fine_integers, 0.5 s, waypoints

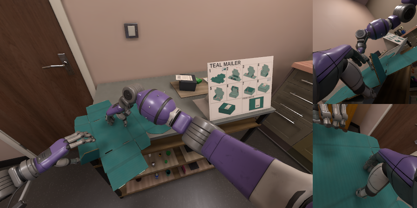R 593 72 857, 0 0 -100, 42 91 0, 58, tips 15 11 125, 21 83 125, 4 83 125, -12 86 122. L 466 187 885, 39 -63 -68, -35 58 -74, 78, tips 16 2 124, 21 -91 126, 4 -91 125, -12 -92 122. Base. Head -14 40. Camera 171 -21 1312, 74 -19 -64, -25 -97 0
59326,7223,85732,6814,30629,-30,5765,1458,1071,12463,2105,8339,12491,400,8333,12477,-1241,8607,12166,46573,18718,88452,-7300,25869,-11380,7811,1558,227,12377,2100,-9100,12552,410,-9068,12528,-1245,-9169,12157,0,0,0,-2498,6983

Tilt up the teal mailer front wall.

59206,6987,84926,6873,30683,-203,6332,1480,833,12470,2097,8652,12584,391,8654,12584,-1249,8680,12166,48433,14236,92754,-7667,27162,-9108,6420,1400,-726,12476,2097,-9103,12550,407,-9057,12527,-1248,-9154,12157,3,-17,-1,-2496,6983
